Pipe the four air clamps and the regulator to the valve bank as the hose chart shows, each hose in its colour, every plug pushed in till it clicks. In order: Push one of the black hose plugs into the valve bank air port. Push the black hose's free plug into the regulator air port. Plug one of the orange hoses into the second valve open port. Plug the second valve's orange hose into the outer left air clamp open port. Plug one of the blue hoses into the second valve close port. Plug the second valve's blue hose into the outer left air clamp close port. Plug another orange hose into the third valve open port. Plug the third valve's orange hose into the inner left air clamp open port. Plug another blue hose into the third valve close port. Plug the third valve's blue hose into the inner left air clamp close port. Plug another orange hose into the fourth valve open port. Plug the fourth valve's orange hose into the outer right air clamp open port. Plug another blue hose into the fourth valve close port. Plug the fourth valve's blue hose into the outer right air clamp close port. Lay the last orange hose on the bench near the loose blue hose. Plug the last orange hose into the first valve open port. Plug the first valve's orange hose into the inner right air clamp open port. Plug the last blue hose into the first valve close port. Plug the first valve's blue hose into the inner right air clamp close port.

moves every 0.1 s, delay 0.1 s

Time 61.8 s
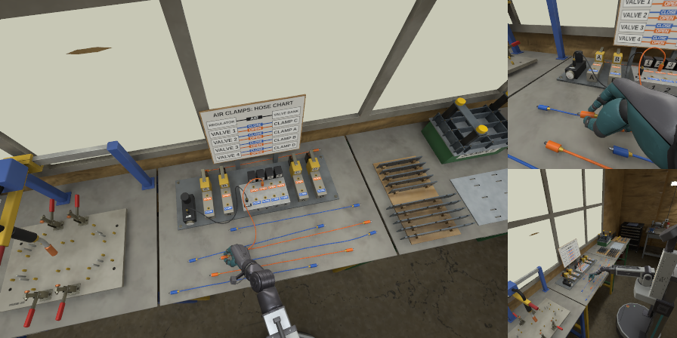C562 R465770294444583497481491598000t515539622i516563622m507533572r492529566l483531558e509729246

R491466517511491488500t501509497m500500502r500500499
R490468520510491488500
R490469521510491488500
R489472522510491488500
R489475523511491488500
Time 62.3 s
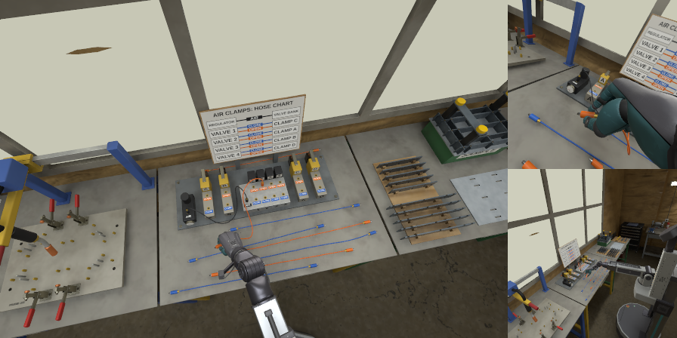C562 R461752304466594506462481590000t516539622i516563622m507533574r492529566l483531559e500712255

R488480526511491488500t500511496i501491498m500500499
R487484527511491488500t501513495i502490498m500500498r500500497l501500500
R487488529510491488500t501514494i502488497m500500497l501500499
R486492531510491488500t501515494i502486497
R485496533511491488500t501516493i502485496m500500498
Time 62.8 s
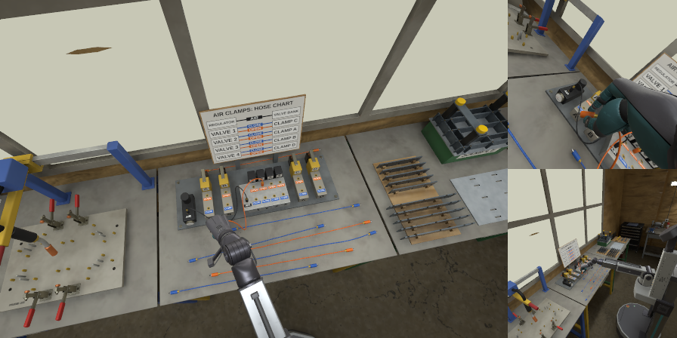C562 R455743318487597519442477578000t516540622i516563622m507533572r492529565l483531558e490704268

R485499534511491488500
R485500535511491488500l501500500
R485501535511491489500t502516493
R485501534511491488500
R486501534511492488500
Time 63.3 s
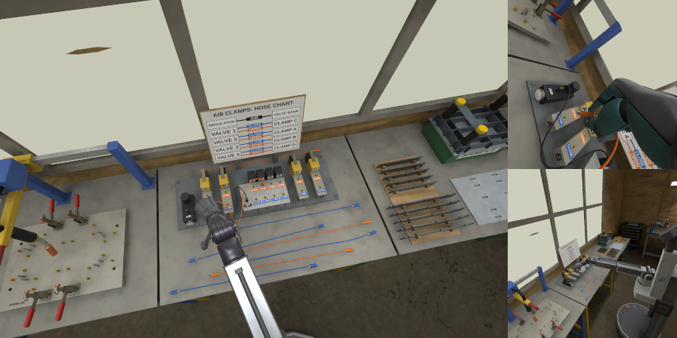C562 R447743338505593536425479562000t515540622i516563622m507533570r492529564l483531557e478704284

R486501534511492488500
R486502534511491488500
R487504532511491488500
R489508530511491488500
R492516523510492490500
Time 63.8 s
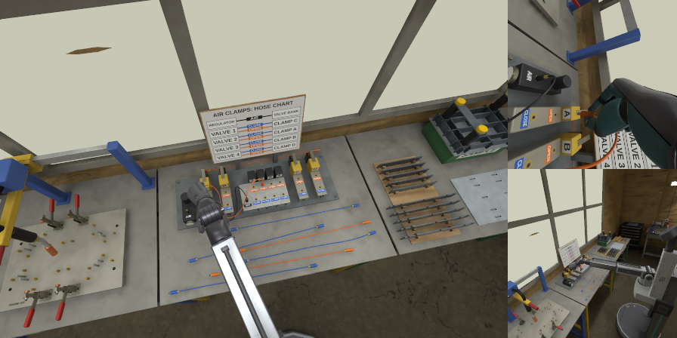C562 R441744356519581555412489546000t516540622i516563622m507533570r492529564l483531557e468707298

R495524516508493491500
R498530508507494492500
R499532503506495494500t501512495i501489497
R500527501504496495500t501507498i501493499
R501518500503498497500m500500501l501500502
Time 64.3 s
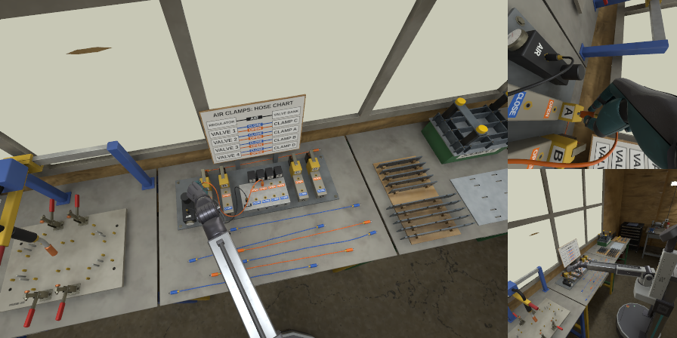C562 R438758363523570567406498534000t516540622i516563622m507533570r492529564l483531557e465722300

R501510500502499499500m500500502r499501500
R501503500t500508497m500500503l501500503
hold
hold
hold
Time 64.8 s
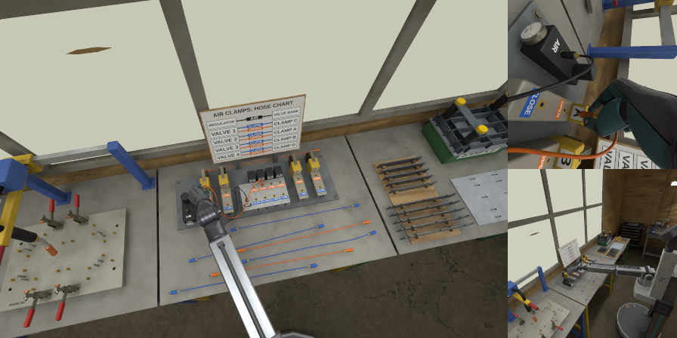C562 R438761363524568569406499533000t516539623i516562622m507533573r492530566l483530559e465725299

hold
hold
R502499500i500494499m500500501r500500499
hold
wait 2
R502505500499500501500
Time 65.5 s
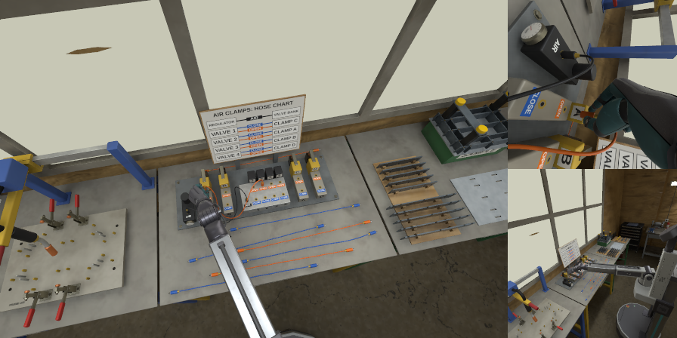C562 R439761363524568569406499533000t516539623i516562622m507533574r492529566l483530559e465724299

R502510500498500503500
R502513500498500504500
R502514499498500504500
R502512500
R501508500
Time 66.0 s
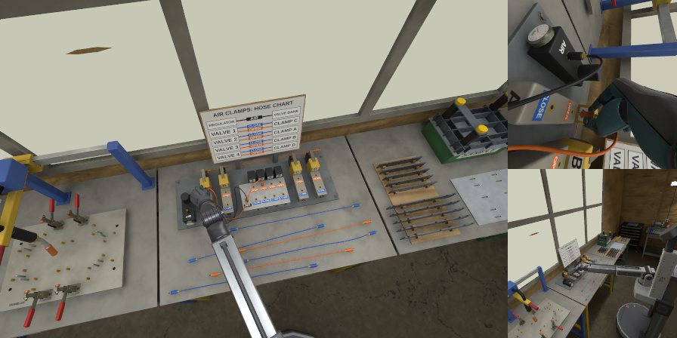C562 R439767362520571567406495533000t516539623i516562622m507533574r492529566l483530559e467730300

R501505500
R501504500
hold
hold
Rt501510496i501492498
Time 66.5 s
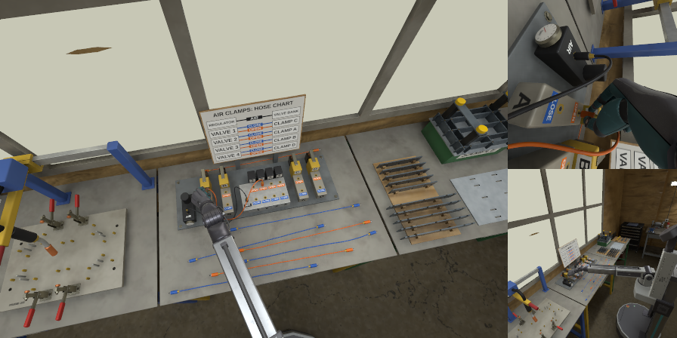C562 R439769362520571567406495533000t515539622i516563622m507533574r492529566l483530559e467731300

Rt501512495i502490498m500500498r500500498l501501500
R501501501t501513495i502488497r500500497l500501499
Rt501513495i502486497m500500497
Rt501514494i502484496
Rt502515494l501500500
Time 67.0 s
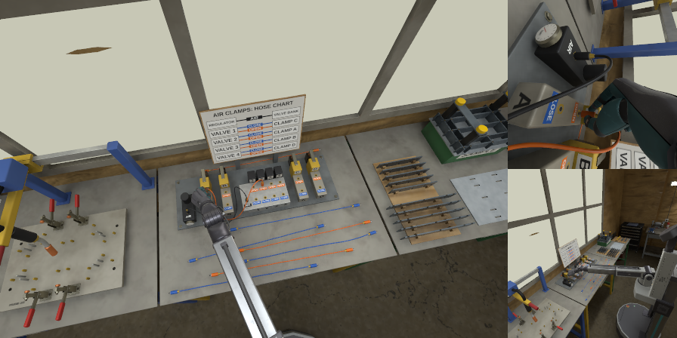C562 R439770362520571567406495533000t515540622i516563622m507533571r492530564l482531557e467731300

hold
hold
R502501500499500500500t503523488i504476492l501500501
R502503500t505530482i506468487
R502505501t505531482i506467486
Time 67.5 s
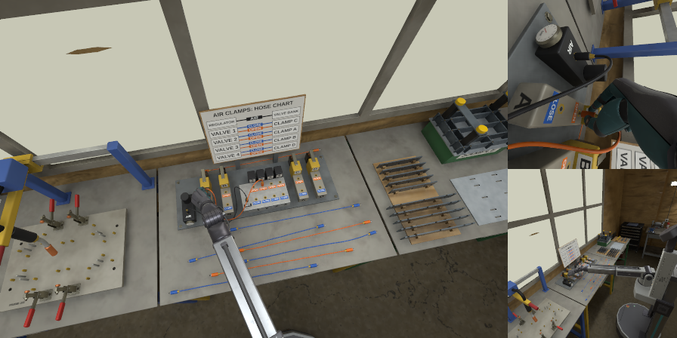C562 R439770362520572567406495533000t515541621i516563622m507533571r492529564l483531557e468731300

R503508501500500499500l501500500
R503509501t504529483
R503510501
R503509501
hold
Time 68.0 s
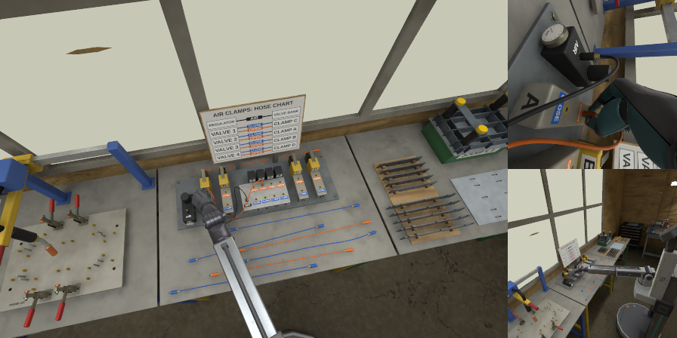C562 R439772362520571567406496533000t514543621i516563622m507533571r492529564l483531557e468734299

R503505502
Rt506528484
Rt505521489i505474491
R503503502t501507497i501491498
R503502502t500499500i501500500r500500501l500500501
R503500502i501500500r500500501l500500501
R502498502t500499500i500499500r500500499l501500500
Rt500498500i499499500r500500499l500500499
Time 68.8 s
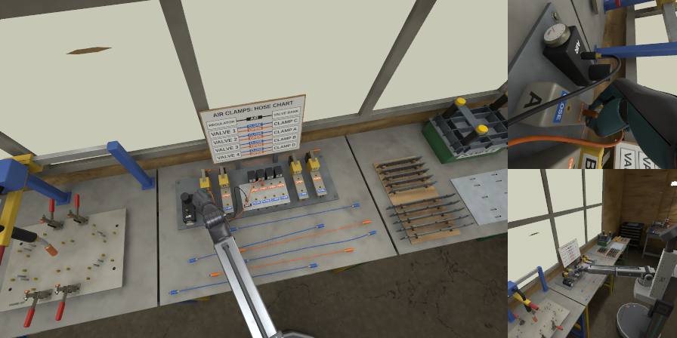C562 R440772362520572567406496533000t514542621i516567623m507533571r493529565l483531557e468733299

Rt500496500i499500500
Rt501492501i500503500m500500504r499500503l500500503
Rt501490501i500503500m500501505r499500507l500500506
R501498500t501493501i500501500m500500508r499501506l500500505
R500495497i500499500m500500507r500502505l501500506
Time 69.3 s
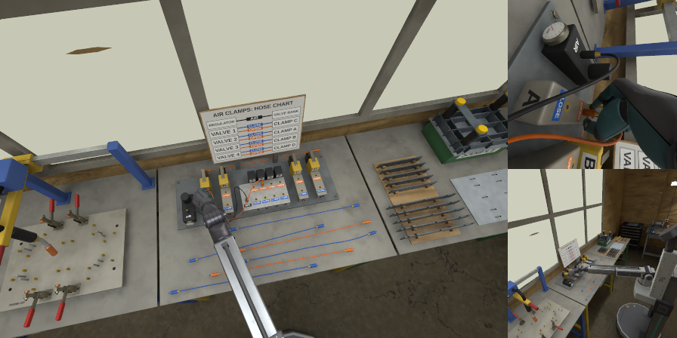C562 R440772362521572567406496533005t515532622i515570623m507533576r492530570l482531561e468733300

R498490493i500498500m500501506r500502505l501500505
R494483487498502502500i500497500m500501505r500501503l501500505
R491478482496506504500i500497500r499500503l500501502
R486475478494510506500i500497500m499503505l500501503
R482475475492513507500r500500502
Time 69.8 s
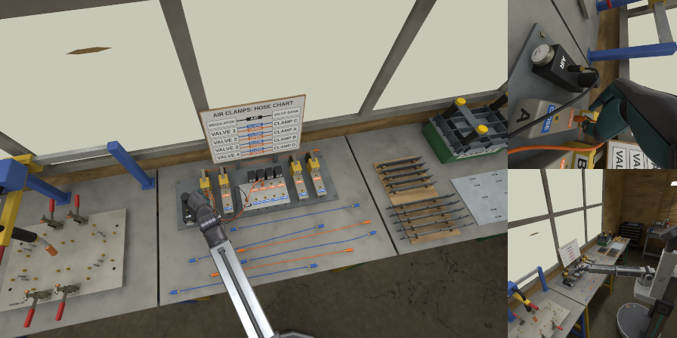C562 R435763354522576561409493541005t515531622i515566623m507534584r491531576l482531567e463724293

R482474476491515508500r500500502
R486471478492515508500l500501502
R499466485494512505500
R513462491497509501500l500501502
R529465498499508499500
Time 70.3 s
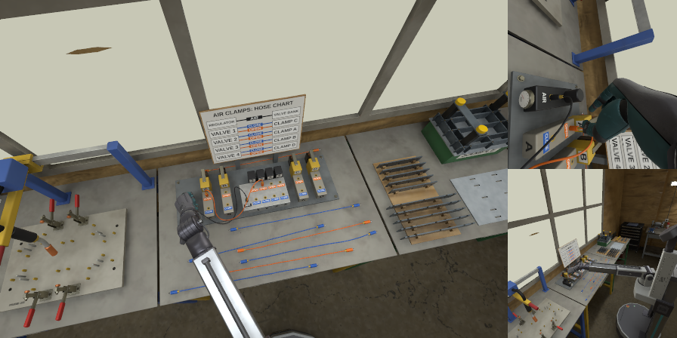C562 R432746344526585547422490562006t515531622i515566623m506537587r491531578l482532570e456707285

R541473503500507498500
R550487505501506497500
R554496506501506497500
R556500506500507497500
R557501506500507497500
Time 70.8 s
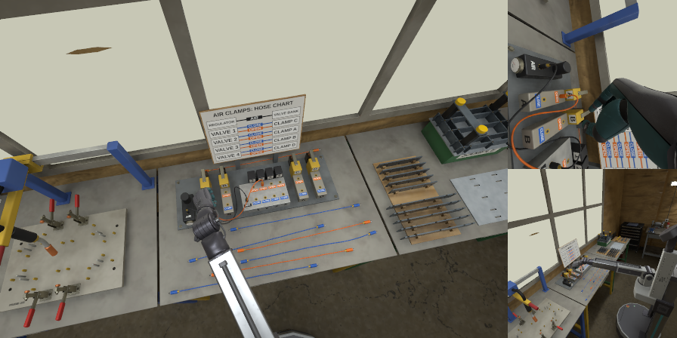C562 R458739345535583544430492571006t515531622i515566623m506537587r491531579l482532570e474701283

R557501505501506497500
R556501505501506497500
R557501505500507497500
R557501506500507497500
R556501506500507497500
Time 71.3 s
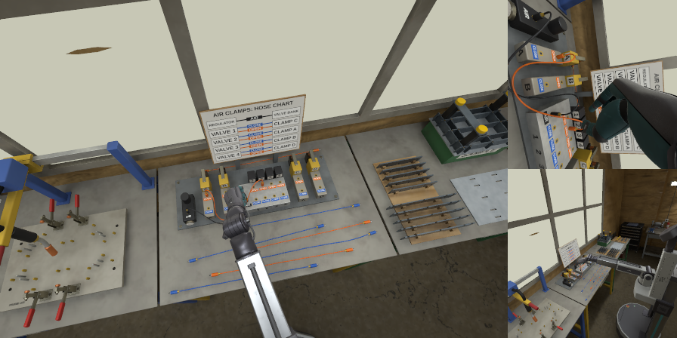C562 R488740346543581540438495578006t515531622i515566623m506537587r491531579l482532570e495702283

R557501505500507497500
R556502505501506497500
R556503506501506497500
R557505506500507497500
R556507505500507497500
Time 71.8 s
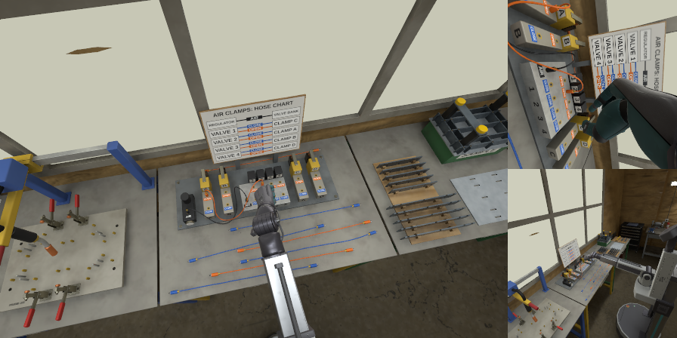C562 R519741348551578535448497585006t515531622i515566623m506537587r491531579l482532570e515704284

R555510505501506496500
R555512506501506496500
R555512506501507497500
R555513505500507497500
R554514505500506497500
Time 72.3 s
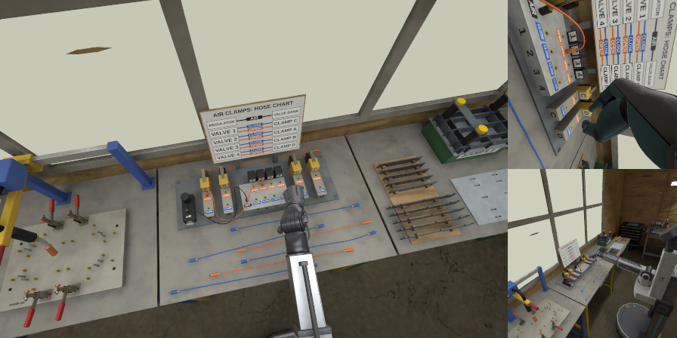C562 R549747349560575529458499591006t515531622i515566623m506537587r491531579l482532570e535710286

R554513506501506497500
R554513505501507497500
R555514505501507497500
R554514505500506497500
R554514506500506497500
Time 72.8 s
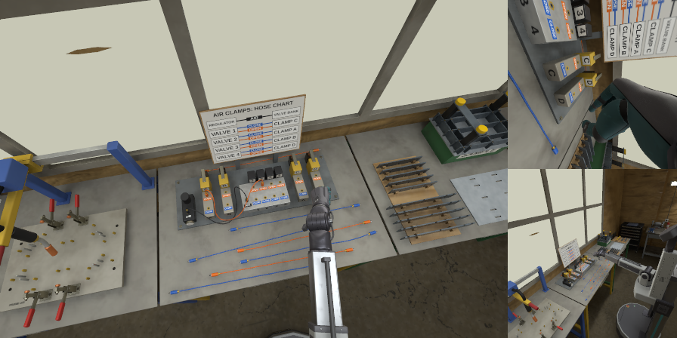C562 R578754350566572522469500595006t515531622i515566623m506537587r491531579l482532570e555717289

R553517505501507497500
R549521505501507497500
R543526504501506498500
R535530504500505498500
R530532503500504498500
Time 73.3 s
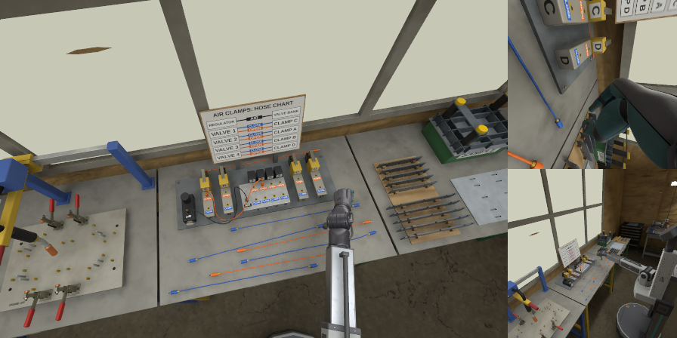C562 R603766351571569515480500598006t515531622i515566623m506537587r491531579l482532570e571728293

R526531503501504498500
R519525502501503498500
R511516502
R505507501
R502502500
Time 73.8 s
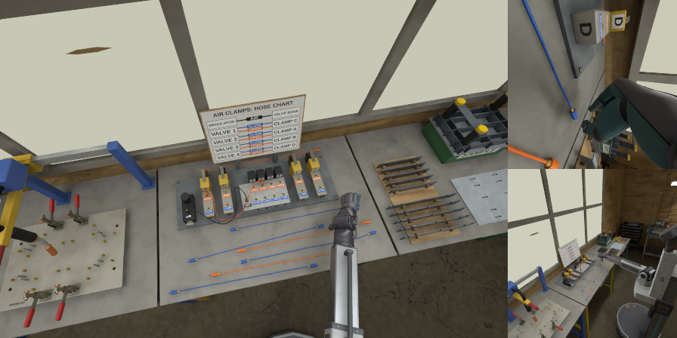C562 R613777352573567512484500599006t515531622i515566623m506537587r491531579l482532570e577739295

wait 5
R499500500
hold
hold
hold
R503506504
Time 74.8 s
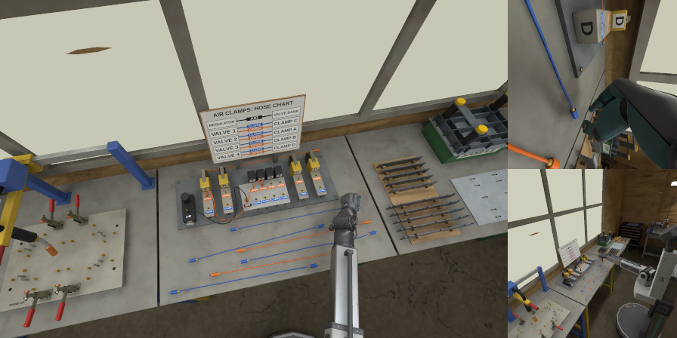C562 R612778352573567512484500599006t515531622i515566623m506537587r491531579l482532570e577739294

R507512507
R510517509
R509518509
R505516506
R501514502
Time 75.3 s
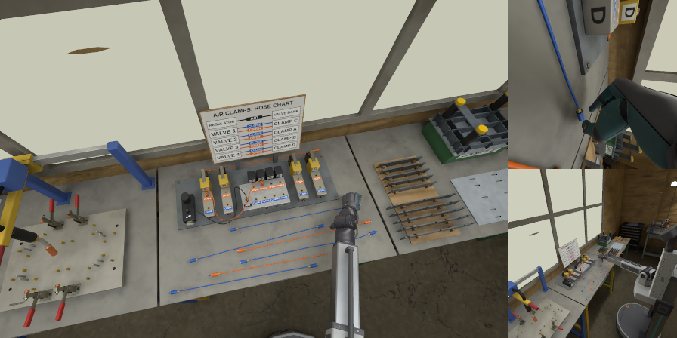C562 R616785355573567512484500599006t515531622i515566623m506537587r491531579l482532570e581746298

R500510500
R500506500
R500504500t501499500
R500503500499500500500t502499500
Rt503499501i500499500
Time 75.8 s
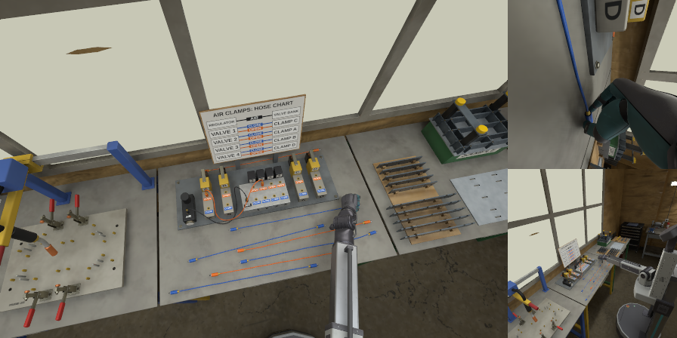C562 R616788355573567512484500599005t513531621i515566623m506537587r491531579l482532570e581748298

Rt503498501
Rt504498501
Rt503502500i501496499
Rt502504500i501495499
Ri501497499
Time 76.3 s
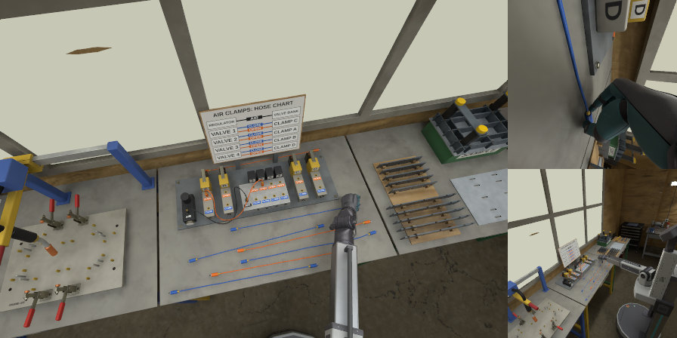C562 R616788355573567512484500599005t513531622i515566622m506537587r491531579l482532570e581748298

Rt502505500i500499500
Rt502505500i500501500
hold
R501503501t502505500i500499500
Rt502505500i500500501
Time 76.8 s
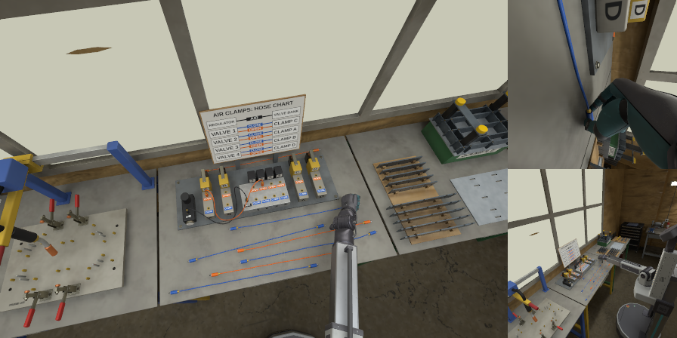C562 R616788355573567512484500599000t513536622i515566622m506537587r491531579l482532570e581748298

Rt502505500
Rt502505500i500498500
Ri501496499
Rt503503499i500498500
Rt503510496i501492499m500498498r500499497l500500499
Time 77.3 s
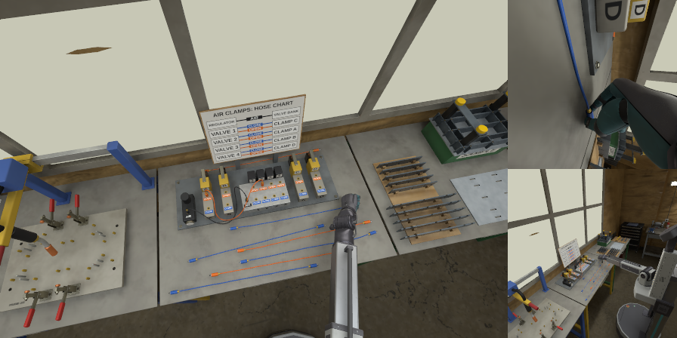C562 R616788355573567512484500599000t512538623i515565623m506537587r491531579l482532570e581748298

Rt504516493i502486497m501498496r500499496l501499496
Rt505518492i503483496m501498496r500499496l502499496
Rt504517493i503482496m500498496r500499496l502500496
Rm500498496r500499496l502500496
Rm500498496r500499496l501499496
